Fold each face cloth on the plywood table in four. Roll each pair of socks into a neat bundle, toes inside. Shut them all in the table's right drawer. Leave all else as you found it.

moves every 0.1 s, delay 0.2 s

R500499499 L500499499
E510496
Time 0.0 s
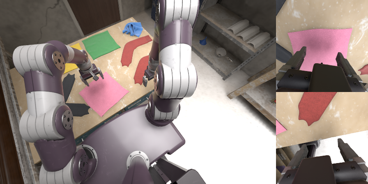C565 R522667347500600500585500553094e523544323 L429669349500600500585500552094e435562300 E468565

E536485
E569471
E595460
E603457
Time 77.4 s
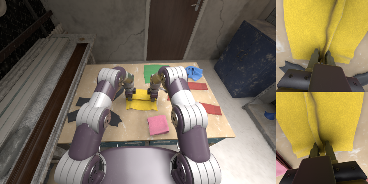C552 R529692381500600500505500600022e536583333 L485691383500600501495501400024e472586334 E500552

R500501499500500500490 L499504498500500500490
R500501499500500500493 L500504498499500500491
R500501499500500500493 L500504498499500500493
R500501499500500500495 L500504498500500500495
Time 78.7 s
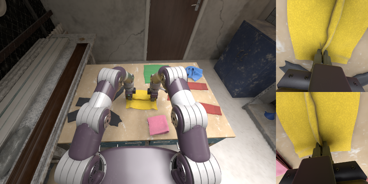C552 R529691381500600500505500600009e536583333 L485691383500600501495501400008e472586334 E500552

R500477498 L500477498
R500475497 L500474498
R500475499 L500475499
R500474501500499500500 L500474500500499500500
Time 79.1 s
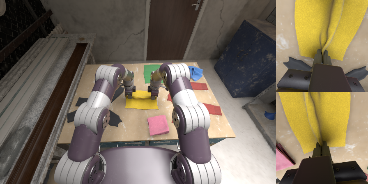C552 R529684380500600500505500600008e536578330 L485684382500600501495501400008e472581331 E500552

R500473503500498500500 L500473501
R501474504 L501474502499498500500
R501476506500499500500 L501476504
R500482509500498500500 L501482506500499500500
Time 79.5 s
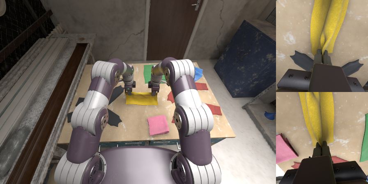C552 R529672381500600500503500600008e537571327 L485672383500600501496501400008e471574329 E500552

R500488512 L500488509500499500500
R500493517 L500493513
R500495520500499500500 L500497511500499500500
R500497513
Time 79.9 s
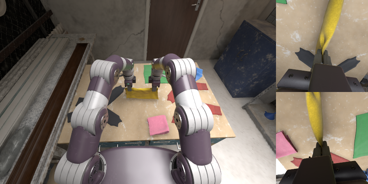C552 R530666386500600500501500600008e537570327 L486666387500600500498500400008e470572328 E500552

L500499500
hold
R500499498
hold
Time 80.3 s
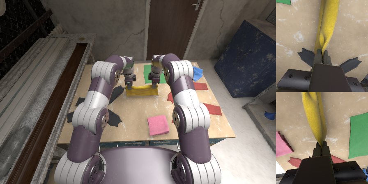C552 R530665391500600500501500600007e537574329 L486665389500600500499500400008e470575329 E500552

hold
hold
hold
hold
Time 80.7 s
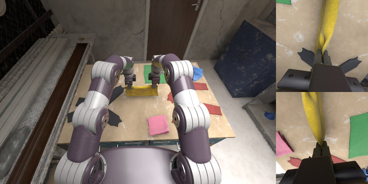C552 R530665391500600500501500600007e537574329 L486665389500600500499500400008e470575329 E500552

hold
hold
hold
hold
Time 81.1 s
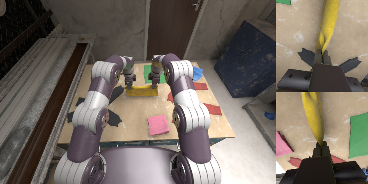C552 R530665391500600500501500600007e537574330 L486665389500600500499500400008e470575329 E500552

hold
hold
hold
hold
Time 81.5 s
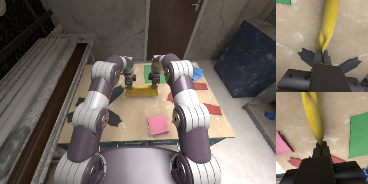C552 R530665391500600500501500600007e537574330 L486665389500600500499500400008e470575329 E500552

hold
hold
hold
R500502496502500500500 L499501497502499500500
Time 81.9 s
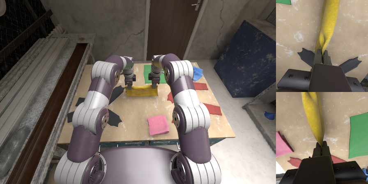C552 R530665391500600500501500600007e537574330 L486665389500600500499500400008e470575329 E500552

R501505492503500499500 L498504495503499500500
R501508488504500499500 L498507493504499500500
R500510486505500500500 L498509491505499500500
R500511486505500500500 L499511489505500500500
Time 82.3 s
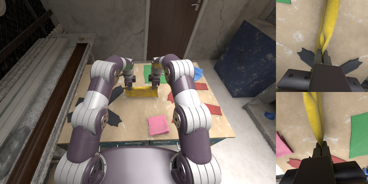C552 R530667389500600503500497600007e537572328 L485667388500600503499503400008e470573328 E500552

R501513486504500500500 L499512489504500500500
R500514487503500500500 L499513487503500500500
R500514487503500500500 L500514487503500500500
R500513487 L500514486503500501500
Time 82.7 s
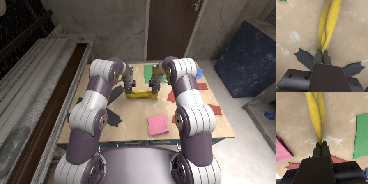C552 R530672384500600510501490600007e537569326 L485672384500600509500509400008e471571327 E500552

R500513486502500500500 L500512485
R500512485 L500512484502500500500
R500512484e498499502 L500512485e501500498
R500512484501500500500 L500512485
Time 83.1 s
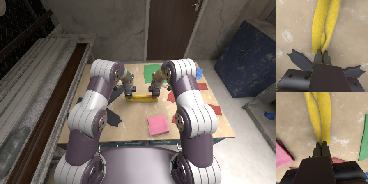C552 R530679378500599513501487599007e537569325 L485679378499599512500512401008e472570326 E500552

R500512485 L499512484501500500500
R500511484 L499512484
R501510484 L500510485
R501509487 L500509486
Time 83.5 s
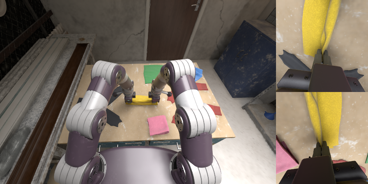C552 R530685372500599514500486599007e536569325 L485685372500599514499514401008e473571325 E500552

R500506490 L500506490
L500503495
R500500498
R500500499
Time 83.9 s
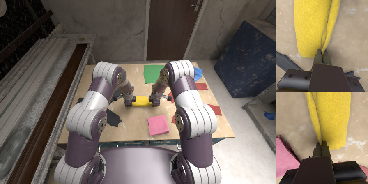C552 R530689367500599514500486599007e535570325 L485689367500599514500514401008e474572325 E500552

hold
hold
R500499499500500500540 L500499499500500500540
R500499499500500500540 L500499499500500500540
R500499499501500500540 L500499499501499500540
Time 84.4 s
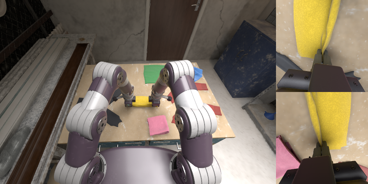C552 R530689367500599514500486599007e535570325 L485689367500599514499514401008e474572325 E500552

R500499499501500500523 L499499499501499500530
L499499499500500500500
hold
hold
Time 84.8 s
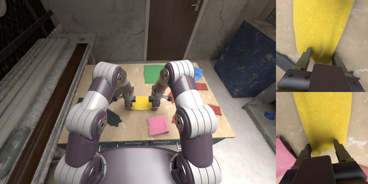C552 R530689367500599514501486599070e535570325 L485689367499599514500514401070e474572324 E500552

hold
hold
R499494498499500500496 L500493498500500500496
R499488497 L500487497499500500500
R500483497498500500500 L500482497498500500500
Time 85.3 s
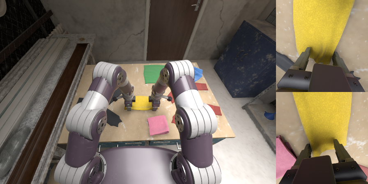C552 R530689367500599515500485599070e535570325 L485689367500599514500514401070e474572325 E500552

R500480497497501500500 L500480497497499500500
R501481497497504500500 L501484498497495500500
R503483499498509500500 L501489499498490499500
R507486500497512500500 L502492501498486499500
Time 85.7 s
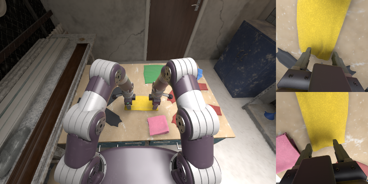C552 R530682366500599512501488599066e536566323 L485682366500599512501512401066e473567322 E500552

R510486501497514501500 L504493501497484499500
R513487502498514501500 L506494502497484499500
R515488502498514501500 L506494503498484499500
R517489502497514500500 L507495503498484499500
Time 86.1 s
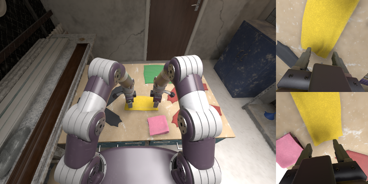C552 R533676366501600508518492598066e538562321 L486678366499600508520508402066e473566321 E500552

R518489503497514500500 L507496502498484499500
R518490504498515501500 L507497503498484499500
R517492503498515501500 L508497503498484499500
R516493503498514500500 L508498503498483499500
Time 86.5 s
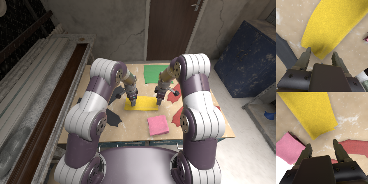C552 R540671368501600504538496592066e542560320 L489676368499600504543504410066e474567322 E500552

R515493503498514500500 L508499502498484499500
R513494503500515501500 L507499501499485499500
R512495504502516501500 L507499502500485500500
R512495504502516501500 L507499502500485500500
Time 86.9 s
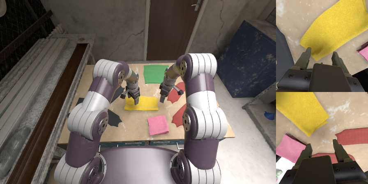C552 R547668369500600501558499582066e547560320 L492676369499600500564501423066e476569323 E500552

R512495505502516501500 L507499502500485499500
R511495505503516501500 L507500501500486499500
R511495505503517500500 L507501501500486500500
R511495504502516501500 L508501501500485500500
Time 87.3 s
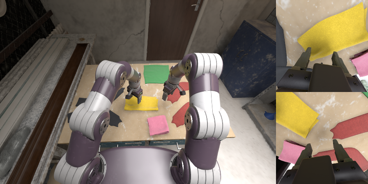C552 R553666372498600503576499565066e550559320 L496676370500600500580500440066e477570323 E500552

R512495505502516501500 L508501501500485500500
R512496505502516501500 L508501501501486500500
R511497505502516501500 L508502501501486500500
R511497505503516501500 L508502501500485500500
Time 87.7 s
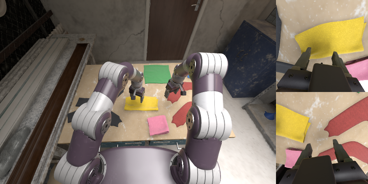C552 R558664374498600507590498544066e553559319 L499676371499600500592500460066e479572324 E500552

R510497506503516501500 L508502501500485499500
R510497506502516501500 L508503500500486499500
R510497505502516500500 L508503500500486500500
R508498504502513500500 L507503500500488500500
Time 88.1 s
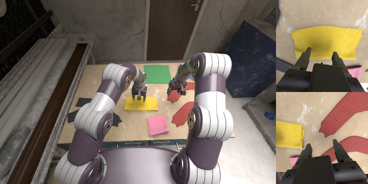C552 R563664377499599512598499521066e556559319 L503678372499600500598500481066e481574324 E500552

R505498503502509500500 L505502500501492500500
L502500500501496499500
R500499500500501500500
L499499499500500500500
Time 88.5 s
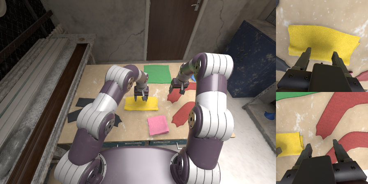C552 R567663379500599514600500501066e557559319 L506679372499600500600501499066e483577324 E500552

hold
hold
hold
hold
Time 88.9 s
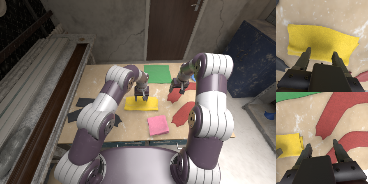C552 R567663379500599514600500500066e557560319 L507679372500600500600500500066e484577325 E500552

R498498499 L498499499
hold
hold
L499499499
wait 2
L499502498500500500496
L500506497
